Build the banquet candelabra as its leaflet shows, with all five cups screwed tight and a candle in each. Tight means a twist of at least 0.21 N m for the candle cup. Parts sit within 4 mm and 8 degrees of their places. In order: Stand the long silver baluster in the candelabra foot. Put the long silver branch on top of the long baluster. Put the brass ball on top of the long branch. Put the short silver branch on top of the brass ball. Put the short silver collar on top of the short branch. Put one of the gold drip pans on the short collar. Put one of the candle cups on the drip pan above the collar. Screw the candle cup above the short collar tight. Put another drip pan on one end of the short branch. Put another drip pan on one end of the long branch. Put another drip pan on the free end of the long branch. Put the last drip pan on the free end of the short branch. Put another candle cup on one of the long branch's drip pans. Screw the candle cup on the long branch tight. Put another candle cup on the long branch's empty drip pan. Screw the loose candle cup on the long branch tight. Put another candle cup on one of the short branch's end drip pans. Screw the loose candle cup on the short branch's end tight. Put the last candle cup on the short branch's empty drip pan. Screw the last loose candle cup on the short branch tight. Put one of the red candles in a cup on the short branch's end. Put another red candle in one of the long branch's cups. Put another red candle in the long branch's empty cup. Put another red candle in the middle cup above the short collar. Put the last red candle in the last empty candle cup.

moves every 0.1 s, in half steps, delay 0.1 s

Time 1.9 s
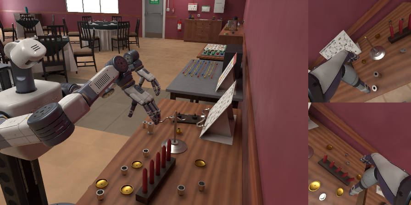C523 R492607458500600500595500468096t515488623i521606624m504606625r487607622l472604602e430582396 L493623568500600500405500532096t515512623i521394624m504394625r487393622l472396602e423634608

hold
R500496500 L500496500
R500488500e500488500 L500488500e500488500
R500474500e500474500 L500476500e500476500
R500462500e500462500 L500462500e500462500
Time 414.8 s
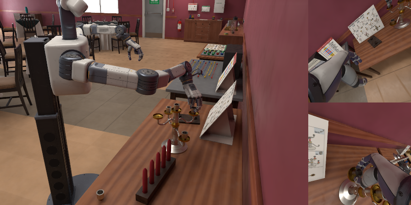C523 R557634538500600501533500406023t514527624i524564625m506564624r490543557l478542551e494583499 L468599675500600500403500524055t515488625i524418625m506418626r490460566l479461559e364553694

R502500501499532502500t505513497i499493498
R500500500499512502500t505511498m500497499
Rt505510498i499493498r500501499
R503500499t505509498i499494498m500498499
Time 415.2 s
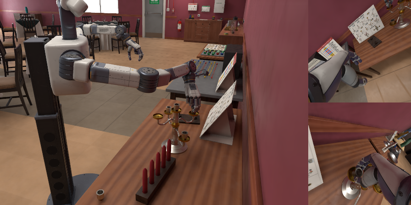C523 R557634538500600500519500402023t515526624i524565626m506565625r489543556l478542551e494583504 L468599675500600500403500524055t515488625i524418625m506418626r490460566l479461559e364553694

R503500499500500500500t504508498
Rm500499499
R503500499500486500500t502504500i499497500m500499500
R503500499500464500500t500500501i500500501m500500501
R503500499500436500500t500498500i500502500m500502500e499488437
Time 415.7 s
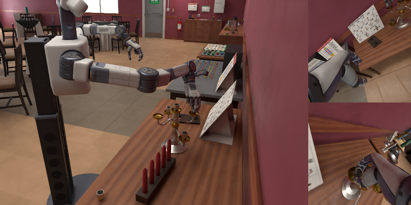C523 R557634538500600500526500403025t515526625i524565626m506565625r490543556l478542551e494583500 L468599675500600500403500524055t515488625i524418625m506418626r490460566l479461559e364553694

R502502501500410500500t500496500i500504500m500504500
R500500500500396500500t500495499i500507499m500507499r500498502l500499502
R498500499502392501500t500497499m500505500r500499504l500499503
R498500499502390501500r500498507l501497504e471490399
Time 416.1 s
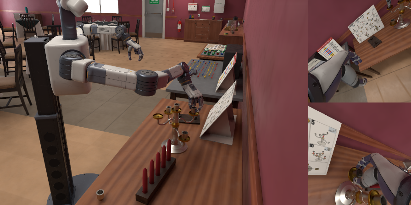C523 R557634538500600500579500438034t515521625i524570625m506570624r490542557l478541552e491581481 L468599675500600500403500524055t515488625i524418625m506418626r490460566l479461559e364553694

R498500499500390500500t500501500i500501500l501499505
R498500499500390500500r500500504
R500500500502392501500r500500502l500500503e470494437
R501500498503400499500r500500502e478484454
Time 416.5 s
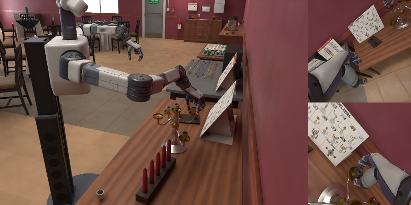C523 R557634538499600499599501512036t515522624i524572625m506572625r490541563l478539557e485580465 L468599675500600500403500524055t515488625i524418625m506418626r490460566l479461559e364553694

R503498499503412499500l500500502
R503498499503420499500
R503498499503422499500r500499501l501500501
R501500498502422501500
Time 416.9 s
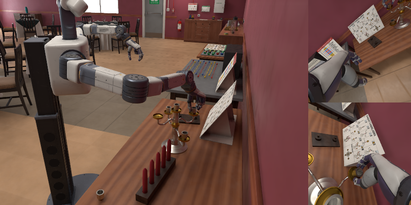C523 R557634538500600499572501569036t515522624i524572625m506572625r490541565l478539559e484580462 L468599675500600500403500524055t515488625i524418625m506418626r490460566l479461559e364553694

R500502500500422500500
R502500501500414500500
R502500501500408500500t500501500i500499500
R501500503503416499500t500505500i500495500m500496501
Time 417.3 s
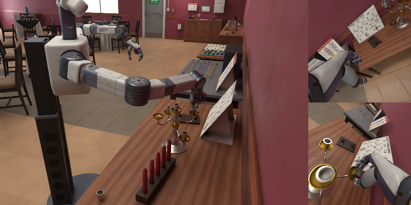C523 R557634538500600499521501598036t515522624i524572625m506572625r490540566l479539560e488584473 L468599675500600500403500524055t515488625i524418625m506418626r490460566l479461559e364553694

R499502502500432500500
R498500499498468499500t500505500i500495500m500496500
R500498500500514500500t500501500i499500500m500499500
R501500498500556500500t501510497i499497499m500496498r500500499l500500499
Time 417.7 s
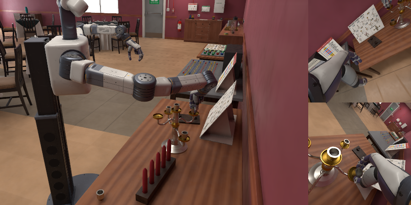C523 R557634538500600500486500599027t515525625i524567625m506568625r490540566l479539560e490584480 L468599675500600500403500524055t515488625i524418625m506418626r490460566l479461559e364553694

R499500497498582499500t502521493i499491497m500491496r500500497l500500497e470494415
R498500499500592500500t503531488i499485495m500486494l501500497
R499498502501588498500t504530488i498483495m500487495r500500497
R501498503501582498500t505530488i497482495m499486495r500500497l501501497
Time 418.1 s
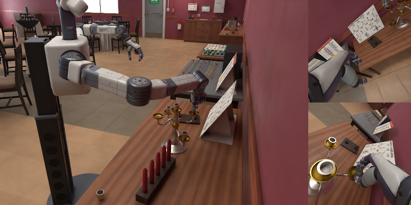C523 R557635538499600499542501591021t514530623i524566625m506565624r490540563l479539557e485582465 L468599675500600500403500524055t515488625i524418625m506418626r490460566l479461559e364553694

R501498503501578498500i497483495
R501498503502578501500t505528489i497485495m500488495r500500497l500500498
R502498501502580501500t504523493i498489497m501492497r500501497l500500498
R501498503500586500500t504517495i499492498m501495498l500500498
